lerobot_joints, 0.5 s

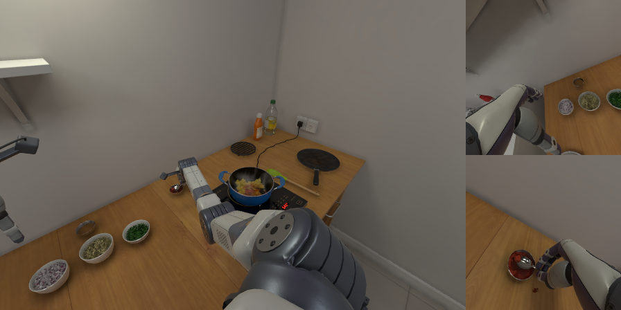R joints 41 23 28 45 -2 -48 -2, 652 -619 845, 7 -9 -99, 82 -56 10, 2, tips 15 39 125, 24 55 125, 6 55 126, -11 43 57, -22 41 52. L joints 84 0 -65 77 43 -99 63, 619 -83 1167, 0 0 -100, -100 0 0, 96, tips 15 12 123, 21 -106 124, 4 -106 125, -13 -107 122, -28 -104 102. Torso joints 766. Base. Head -63 33. Camera 91 -79 1498, 38 -75 -55, -89 -46 0
{"right_j1.pos": 40.6, "right_j2.pos": 23.5, "right_j3.pos": 28.0, "right_j4.pos": 45.1, "right_j5.pos": -2.4, "right_j6.pos": -47.9, "right_j7.pos": -2.4, "right_grip.pos": 2, "right_thumb_x.pos": 14.8, "right_thumb_y.pos": 38.6, "right_thumb_z.pos": 124.7, "right_index_x.pos": 23.8, "right_index_y.pos": 55.4, "right_index_z.pos": 125.2, "right_middle_x.pos": 6.1, "right_middle_y.pos": 55.1, "right_middle_z.pos": 125.6, "right_ring_x.pos": -10.5, "right_ring_y.pos": 42.8, "right_ring_z.pos": 56.9, "right_little_x.pos": -21.9, "right_little_y.pos": 41.2, "right_little_z.pos": 51.9, "left_j1.pos": 84.4, "left_j2.pos": 0.5, "left_j3.pos": -65.0, "left_j4.pos": 77.1, "left_j5.pos": 42.7, "left_j6.pos": -98.5, "left_j7.pos": 63.2, "left_grip.pos": 100, "left_thumb_x.pos": 15.1, "left_thumb_y.pos": 12.0, "left_thumb_z.pos": 123.1, "left_index_x.pos": 21.1, "left_index_y.pos": -105.7, "left_index_z.pos": 124.2, "left_middle_x.pos": 4.0, "left_middle_y.pos": -106.2, "left_middle_z.pos": 125.3, "left_ring_x.pos": -12.5, "left_ring_y.pos": -106.9, "left_ring_z.pos": 121.6, "left_little_x.pos": -28.1, "left_little_y.pos": -104.4, "left_little_z.pos": 102.2, "t1.pos": 765.8, "forward.pos": 0.0, "left.pos": 0.0, "turn_left.pos": 0.0, "pan.pos": -62.9, "tilt.pos": 33.1}

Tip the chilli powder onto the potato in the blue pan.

{"right_j1.pos": 39.9, "right_j2.pos": 24.5, "right_j3.pos": 29.9, "right_j4.pos": 48.5, "right_j5.pos": 2.1, "right_j6.pos": -51.7, "right_j7.pos": -4.7, "right_grip.pos": 0, "right_thumb_x.pos": 14.8, "right_thumb_y.pos": 48.3, "right_thumb_z.pos": 121.6, "right_index_x.pos": 23.1, "right_index_y.pos": 51.7, "right_index_z.pos": 123.7, "right_middle_x.pos": 5.5, "right_middle_y.pos": 49.6, "right_middle_z.pos": 122.7, "right_ring_x.pos": -10.7, "right_ring_y.pos": 43.0, "right_ring_z.pos": 56.8, "right_little_x.pos": -21.4, "right_little_y.pos": 40.8, "right_little_z.pos": 52.2, "left_j1.pos": 84.4, "left_j2.pos": 0.5, "left_j3.pos": -65.0, "left_j4.pos": 77.1, "left_j5.pos": 42.7, "left_j6.pos": -98.5, "left_j7.pos": 63.1, "left_grip.pos": 100, "left_thumb_x.pos": 15.1, "left_thumb_y.pos": 12.0, "left_thumb_z.pos": 123.1, "left_index_x.pos": 21.1, "left_index_y.pos": -105.7, "left_index_z.pos": 124.2, "left_middle_x.pos": 4.0, "left_middle_y.pos": -106.2, "left_middle_z.pos": 125.3, "left_ring_x.pos": -12.5, "left_ring_y.pos": -106.9, "left_ring_z.pos": 121.6, "left_little_x.pos": -28.1, "left_little_y.pos": -104.4, "left_little_z.pos": 102.2, "t1.pos": 765.8, "forward.pos": 0.1, "left.pos": 0.0, "turn_left.pos": 0.0, "pan.pos": -62.9, "tilt.pos": 33.1}
